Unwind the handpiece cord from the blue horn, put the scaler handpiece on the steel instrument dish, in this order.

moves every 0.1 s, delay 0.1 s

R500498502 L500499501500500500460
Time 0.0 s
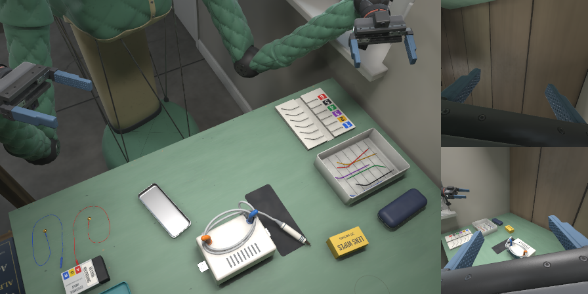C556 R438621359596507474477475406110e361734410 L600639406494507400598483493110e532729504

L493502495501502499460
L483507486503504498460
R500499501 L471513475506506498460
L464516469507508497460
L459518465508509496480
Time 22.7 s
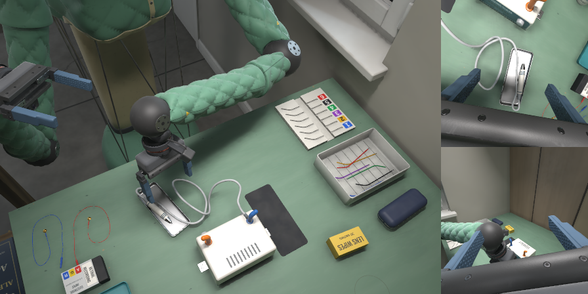C556 R438621359596507474477475406110e361734409 L474697355511595472428488432110e551681458

done
